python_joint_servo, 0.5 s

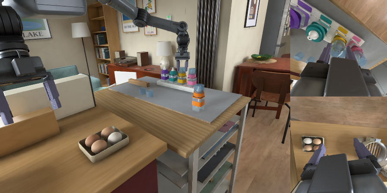R joints -12 -8 20 130 -12 -97 -10, 386 -340 278, 33 -9 -94, -2 -100 9, 94. L joints 19 58 -14 47 -74 -27 149, 373 660 150, 0 0 -100, 99 12 0, 48. Torso joints 716. Base. Camera 805 -491 436, -52 77 -37, 84 53 -7
right.servo_j([-0.203, -0.145, 0.351, 2.271, -0.216, -1.684, -0.173])
right.gripper.move(0.094)
left.servo_j([0.334, 1.007, -0.238, 0.821, -1.291, -0.472, 2.604])
left.gripper.move(0.048)
torso.move(0.716)
base.move(0.000, 0.000, 0.000)

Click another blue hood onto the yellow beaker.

right.servo_j([-0.201, -0.146, 0.353, 2.274, -0.216, -1.690, -0.176])
left.servo_j([0.329, 1.008, -0.236, 0.829, -1.291, -0.475, 2.610])
left.gripper.move(0.038)
torso.move(0.714)
